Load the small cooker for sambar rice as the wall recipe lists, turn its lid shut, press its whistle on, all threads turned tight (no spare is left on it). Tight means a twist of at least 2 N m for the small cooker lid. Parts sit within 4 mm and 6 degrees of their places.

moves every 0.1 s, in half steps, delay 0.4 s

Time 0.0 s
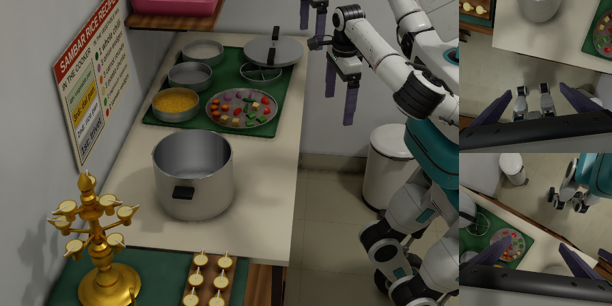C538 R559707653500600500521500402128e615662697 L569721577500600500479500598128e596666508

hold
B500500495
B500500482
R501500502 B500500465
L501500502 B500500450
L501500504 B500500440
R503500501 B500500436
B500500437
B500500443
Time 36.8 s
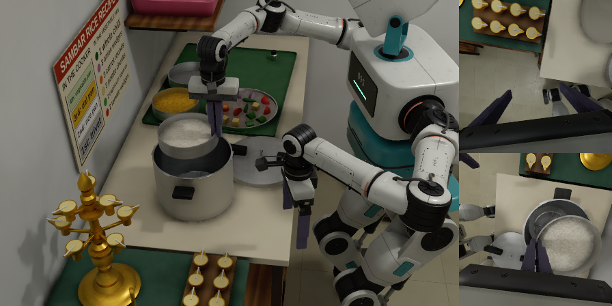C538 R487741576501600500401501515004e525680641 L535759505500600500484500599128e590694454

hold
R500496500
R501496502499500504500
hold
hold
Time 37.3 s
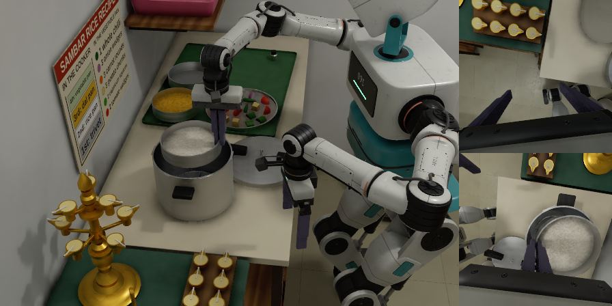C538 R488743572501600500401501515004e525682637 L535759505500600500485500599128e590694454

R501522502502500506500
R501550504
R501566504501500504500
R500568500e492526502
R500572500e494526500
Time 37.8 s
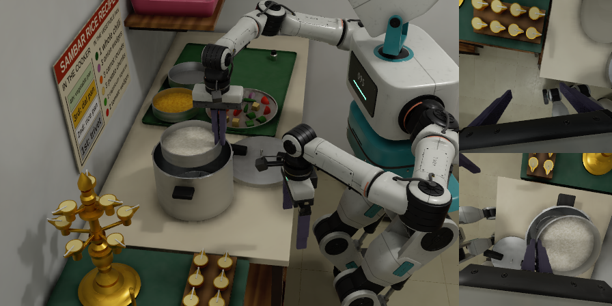C538 R488744572500600499401500515004e525682638 L535759505500600500484500599128e590694454

R500572500e493530498
R500572500e493534498
R498568501e493536498
R500556500e495530497
R500540500e497520497
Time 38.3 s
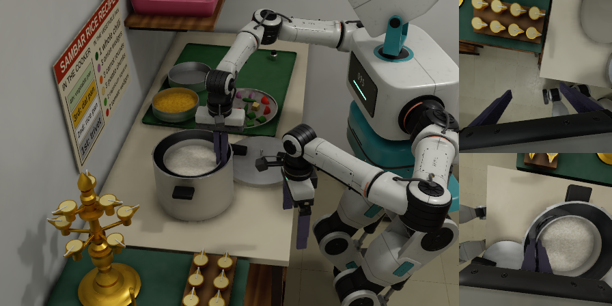C538 R489764573499600501401499515004e523689640 L535759505500600500484500599128e590694454

R498524501e499508496
R498516501500500500510e501502496
R497506499500500500509e502498499
R500500500501500502500e500498500
hold
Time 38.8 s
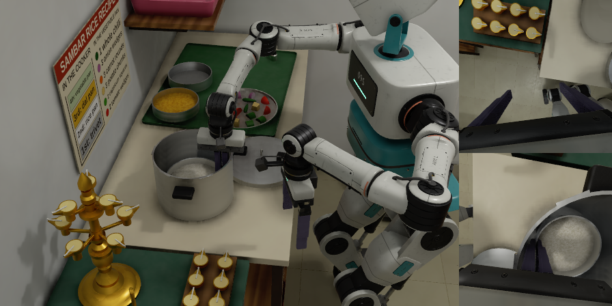C538 R489780573499600500401499515004e521698639 L535759505500600500484500599128e590693454

hold
hold
hold
hold
R498466501
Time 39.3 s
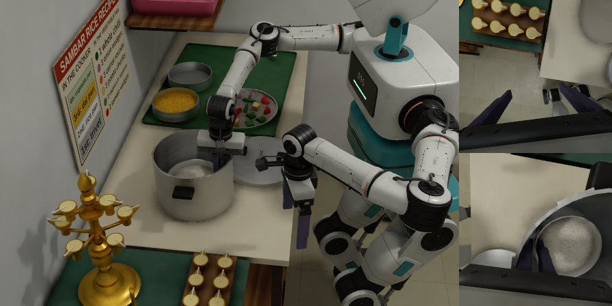C538 R488781573499600500401499515013e521699639 L535759505500600500484500599128e590694454

R494428500
R492402501
R489394504500502500511
R486394515495508504500
R485406532490516507500
R482440569481526512500
R475478598474536517500
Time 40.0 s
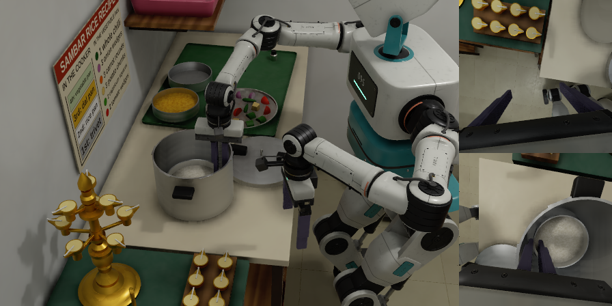C538 R487768573499600500401499515013e522692639 L535759505500600500484500599128e590694454

R472504614472538517500
R472514614472538517500
R469520611475538519500e559528630
R467522612475536519500e569530616
R465524612474536517500e573538603
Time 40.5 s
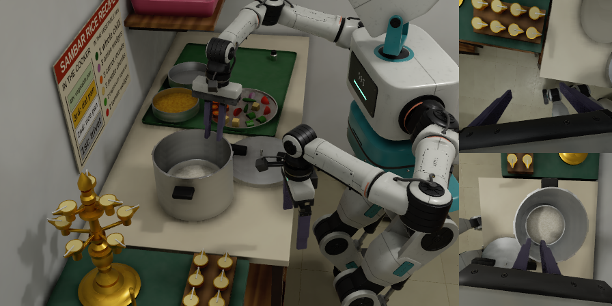C538 R482748587487598488407492535024e526683662 L535759505500600500484500599128e590694454

R465528612476534516500e574542587
R462534611478534516500e577542576
R460536610478532516500e572536559
R459540608480528515500
R457544606483524512500
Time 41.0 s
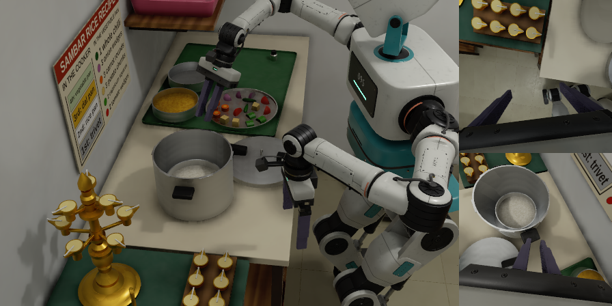C538 R473753619463588472427491568024e543692698 L535759505500600500484500599128e590694454

R457554602488518508500
R460558597494512506500
R463560588
R470556575
R481536544
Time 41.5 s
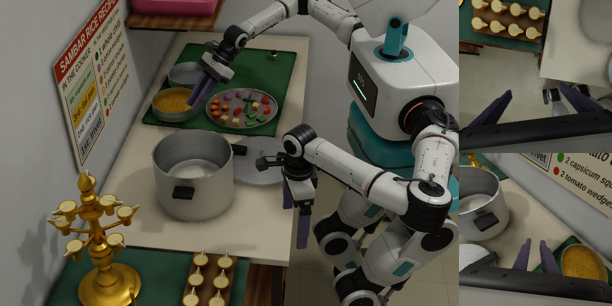C538 R462764649443576468450499586024e561702713 L535759505500600500484500599128e590694454

R493514517
R499502504
hold
hold
hold
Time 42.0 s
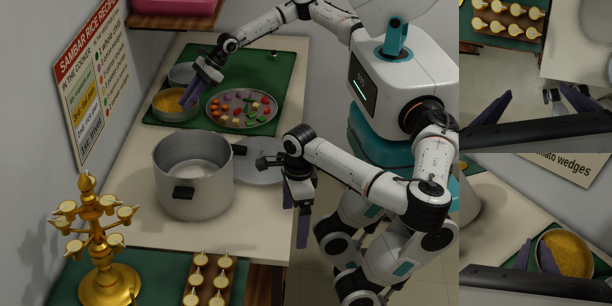C538 R453778670439573469454500589024e562706714 L535759505500600500484500599128e590694454

R499518498
R497536499
R499538498
R499528498
R500514500
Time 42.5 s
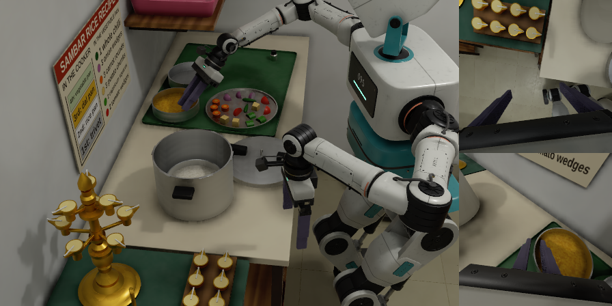C538 R453779671439573469454500589024e562706714 L535759505500600500484500599128e590694454

R500504500
hold
R500500500500500500476
hold
hold
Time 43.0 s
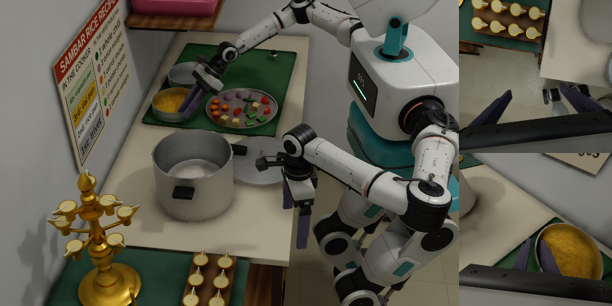C538 R453786671439573469454500589024e560709713 L535759505500600500484500599128e590694454

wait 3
R499500498500500500500
hold
hold
R500474479500490500500
R500454456500478500500
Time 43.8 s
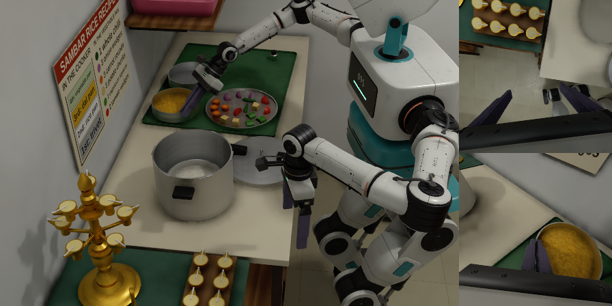C538 R453786671439573469454500589005e560709713 L535759505500600500484500599128e590694454

R495456426501472504500e482488489
R496476404503470503500e465494478
R498490396503470503500e457500472
R500496395503472503500
R500498395501472504500
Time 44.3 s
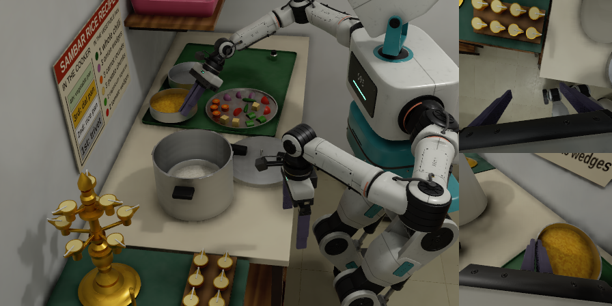C538 R453781664444573462445502584005e559708712 L535759505500600500484500599128e590694454

R499500399501472504500
R503522423501474502500
R501536451501480502500
R500534479501490504500
R499520496501498504510
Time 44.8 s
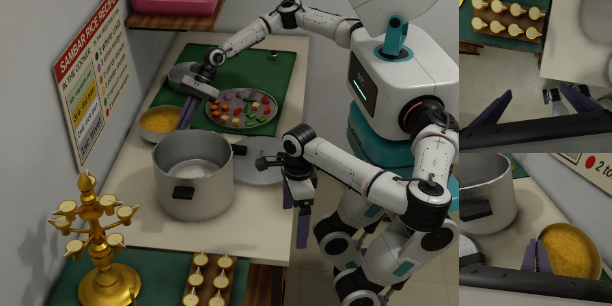C538 R453780634457573447424501565005e548709704 L535759505500600500484500599128e590694454

R499508503501500502508
hold
hold
hold
hold
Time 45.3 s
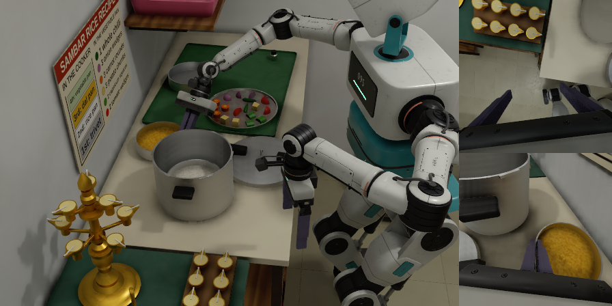C538 R453787624463573442416501554005e541715697 L535759505500600500484500599128e590694454

R502504499506500498500
R504506501529500480500
R506506504553500464500
R503506510563500461500
R502504512561502461500
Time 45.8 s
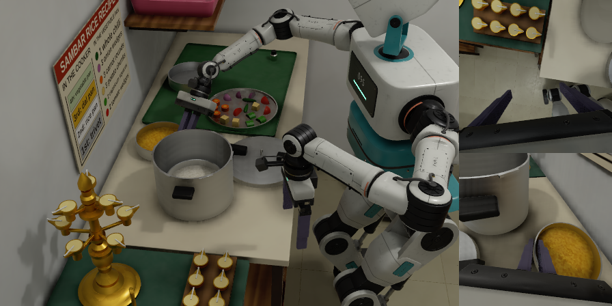C538 R453787625463573443416500554013e541715696 L535759505500600500484500599128e590694454

R502500508552502466500
R503498503542500474500
R503500501523500486500
R502500499507500496487
hold
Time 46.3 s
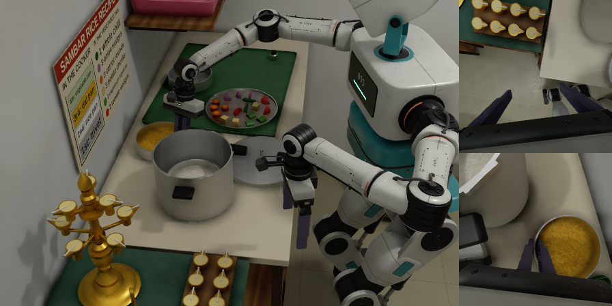C538 R454789626491598485416501555013e526705673 L535759505500600500484500599128e590694454

hold
hold
hold
hold
R504466499
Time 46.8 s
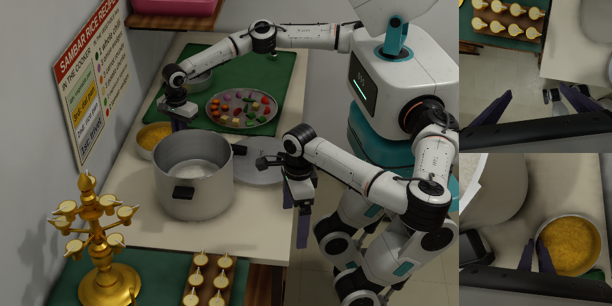C538 R454788626500600500416501555006e522705656 L535759505500600500485500599128e590694454

R507428496
R508400487e507436517
R516390478
R523390474503500503500
R526396469
R529402461
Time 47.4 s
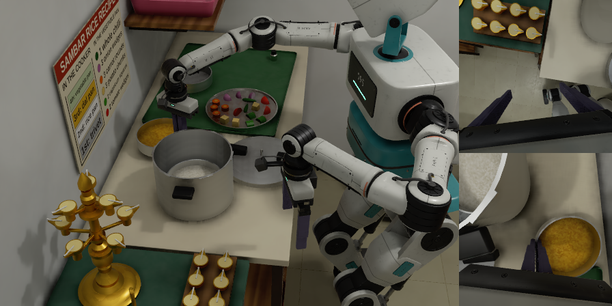C538 R455782626502600499416502555004e522701657 L534759505500600500484500599128e590694454

R535410451501496502500
R544422440501482502500
R549436432501470502500
R554454421501460502500
R557470416501452502500
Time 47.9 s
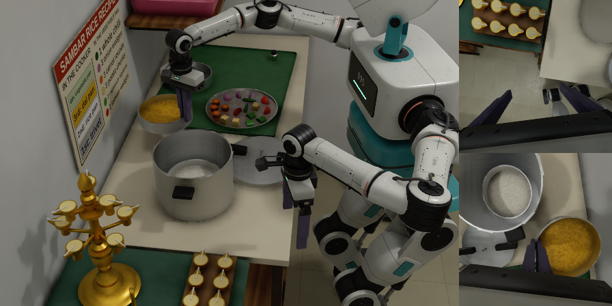C538 R462753618501600500416501555004e525685659 L535759505500600500484500599128e590694454

R560488411501448502500e503482463
R558500414501448502500
R551516418501456502500
R539528426501466502500
R523522455501480502500
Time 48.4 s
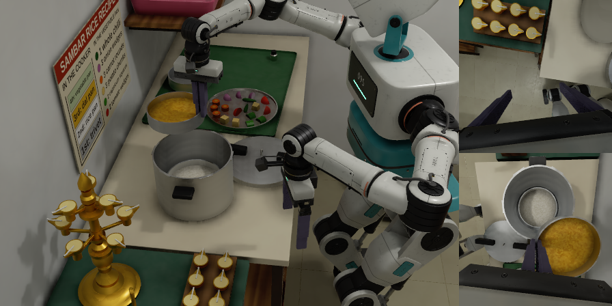C538 R476738598501600499404501527004e526676654 L535759505500600500484500599128e590694454

R507508481499492503500
hold
hold
hold
R500496500
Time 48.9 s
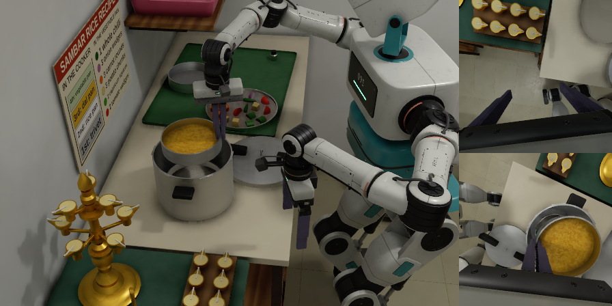C538 R489743578501600501401501489004e526677643 L534759505500600500484500599128e590694454

R500496500499500504500
hold
hold
R498534501
R498572501499500504500
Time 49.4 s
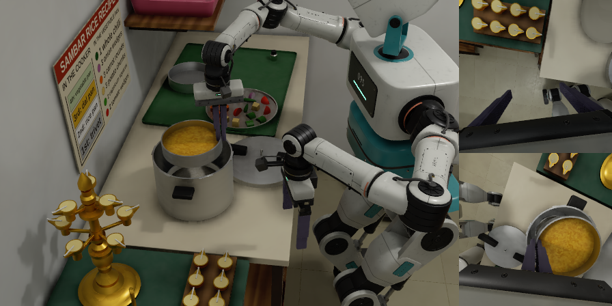C538 R489744578501600500401501489004e526678643 L535759505500600500484500599128e590694454

R500588500
R500582500499500504500
R500570500
R500558500
R498538501e497510497
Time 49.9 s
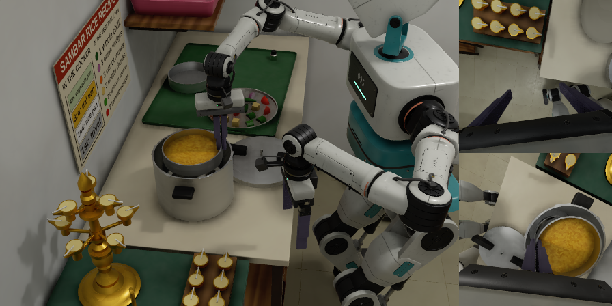C538 R489754578500600500401500489004e524681644 L534759505500600500484500599128e590694454

R500522500501500502510
hold
hold
hold
hold
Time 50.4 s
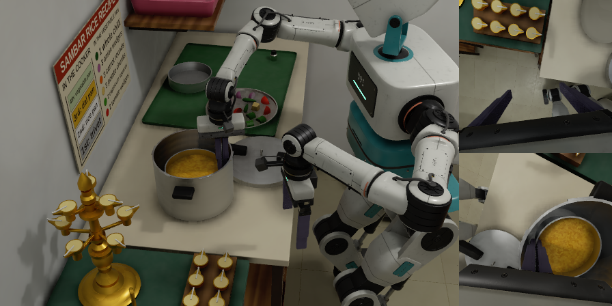C538 R489771578499600500401499489004e522689644 L534759505500600500484500599128e590694454

hold
R496466499
R492428501500502500510
R488402502498504501500
R484398516497510503500
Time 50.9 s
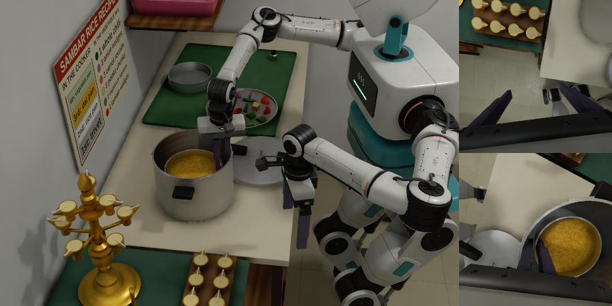C538 R489771578498600500401498489014e522689644 L535759505500600500484500599128e590694454

R489418552491530511500
R497448589485550518500
R502480611485552518500e540472638
R504506616486548515500
R504524616488542514500
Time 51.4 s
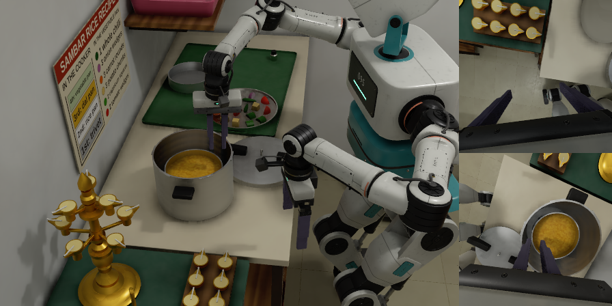C538 R486750581496600498400496496024e524681646 L535759505500600500484500599128e590694454

R504532616489538512500
R504536616489536512500
R503538615491536511500e567538596
R503540615491534511500e571540584
R501540615491532511500e578546578
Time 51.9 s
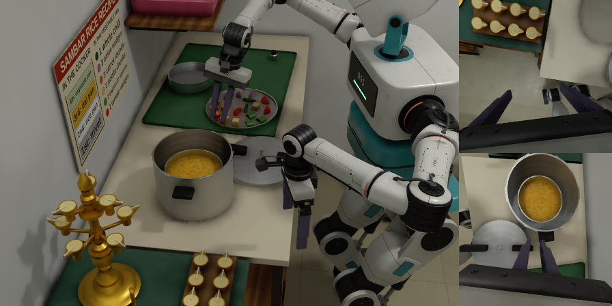C538 R486749612476597490411482542024e536676681 L535759505500600500484500599128e590694454

R500540616491532511500
R496538617491532511500
R494536618493532511500
R492534618493532511500
R491530621491532511500
